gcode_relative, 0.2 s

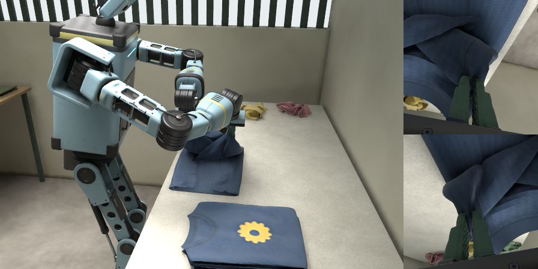R 498 -25 960, 9 54 -84, -99 15 -1, 7. L 336 -2 960, 11 54 -83, -99 16 -2, 6. Base. Camera 362 -1335 1540, 1 91 -41, 100 -1 0

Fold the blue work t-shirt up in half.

T1 G91 G1 X0.3 Y1.8 Z-0.2 A0.0 B0.0 C0.0 S7.7
T2 G91 G1 X0.0 Y2.0 Z-0.1 A0.0 B0.0 C0.0 S4.3
M100 (base) -0.1 -1.3 0.0
